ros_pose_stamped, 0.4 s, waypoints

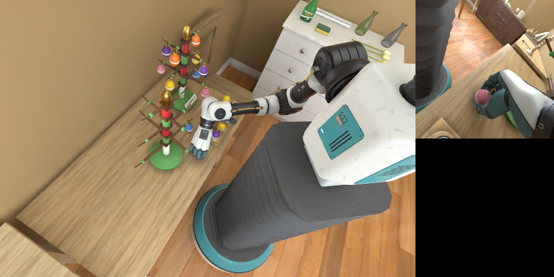R 285 -229 30, 0 2 -100, 36 93 2, 35, tips 15 21 125, 21 71 126, 4 71 125, -12 71 122, -28 72 109. Base. Camera 468 216 904, -21 -50 -84, -98 14 16
pose: {position: {x: 0.2852, y: -0.2286, z: 0.0300}, orientation: {x: -0.185, y: -0.983, z: -0.011, w: 0.001}}
gripper: {position: 0.0346}
thumb: {thumb_x: 0.0151, thumb_y: 0.0210, thumb_z: 0.1246}
index: {index_x: 0.0207, index_y: 0.0707, index_z: 0.1256}
middle: {middle_x: 0.0040, middle_y: 0.0707, middle_z: 0.1252}
ring: {ring_x: -0.0121, ring_y: 0.0709, ring_z: 0.1219}
little: {little_x: -0.0275, little_y: 0.0722, little_z: 0.1092}
base: {forward: 0.0000, left: 0.0000, turn_left: 0.000}

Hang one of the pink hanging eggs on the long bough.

pose: {position: {x: 0.2852, y: -0.2287, z: 0.0300}, orientation: {x: -0.185, y: -0.983, z: -0.011, w: 0.001}}
gripper: {position: 0.0186}
thumb: {thumb_x: 0.0160, thumb_y: 0.0304, thumb_z: 0.1226}
index: {index_x: 0.0207, index_y: 0.0653, index_z: 0.1246}
middle: {middle_x: 0.0039, middle_y: 0.0698, middle_z: 0.1243}
ring: {ring_x: -0.0121, ring_y: 0.0649, ring_z: 0.1219}
little: {little_x: -0.0275, little_y: 0.0672, little_z: 0.1092}
base: {forward: -0.0001, left: 0.0000, turn_left: 0.000}
